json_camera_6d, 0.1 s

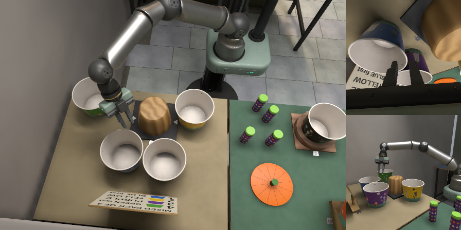R -169 27 914, 26 74 62, 74 -57 37, 22. Base. Camera 1011, 2 -44 -90
{"arm": {"position": [-0.169, 0.027, 0.914], "rotation": [-0.623, -0.360, 0.695, 0.737, -0.569, 0.366], "gripper": 0.022}, "base": [0.000, 0.000, 0.000]}

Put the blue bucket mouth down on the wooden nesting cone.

{"arm": {"position": [-0.179, 0.027, 0.915], "rotation": [-0.518, -0.562, 0.645, 0.844, -0.460, 0.277], "gripper": 0.022}, "base": [0.000, 0.000, 0.000]}
